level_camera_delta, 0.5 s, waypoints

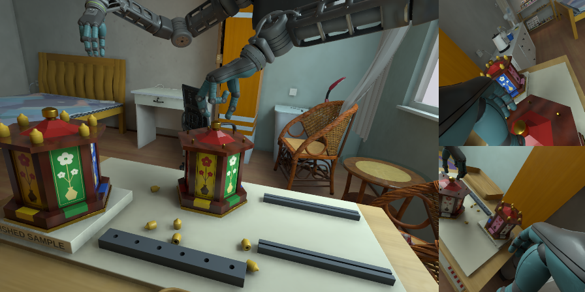R -412 -3 835, 0 100 0, 11 0 -99, 63, tips 15 8 124, 23 86 125, 6 86 126, -10 40 66. L 3 115 561, -7 100 -1, 97 7 25, 42, tips 15 -17 125, 23 -77 126, 6 -72 124, -10 -40 66. Base. Camera 1143, 3 34 94, 100 -8 0

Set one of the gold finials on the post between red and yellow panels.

R500500500 L500500500500500500530t500530499i492471498m500528452r500500500
